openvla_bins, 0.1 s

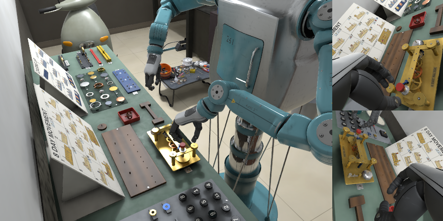R -48 -94 1087, 5 81 59, -39 56 -73, 10, tips 18 30 106, 17 65 108, 6 44 74. L 68 92 867, 4 81 59, 98 8 -17, 30, tips 15 -24 125, 24 -69 126, 6 -69 125. Base. Camera 717, -4 -81 -59

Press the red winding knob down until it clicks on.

128 128 128 128 128 128 26 128 128 128 128 128 128 128 128 128 138 131 119 128 139 136 78 128 128 128 128 128 128 128 128 128 128 128 128
